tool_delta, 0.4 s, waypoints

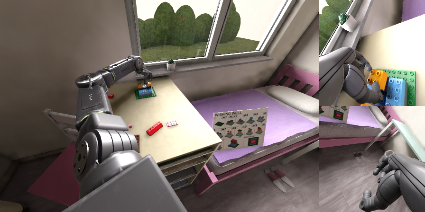R 571 414 -256, 0 100 0, 73 0 68, 22, tips 14 15 90, 13 63 92, 5 37 62, -8 34 55, -18 33 50. L -80 391 707, 0 100 0, -53 0 -85, 16, tips 14 -19 91, 15 -58 92, 5 -38 53, -8 -35 48, -18 -35 43. Base. Head 55 41. Camera 1301, 0 66 75, 100 0 0

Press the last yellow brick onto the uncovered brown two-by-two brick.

R500500500500500500501t500500500i500500500m500500499r500500499l500500500 L490493503502499496485t500492497i502510496r500501501l500500500 B500500500
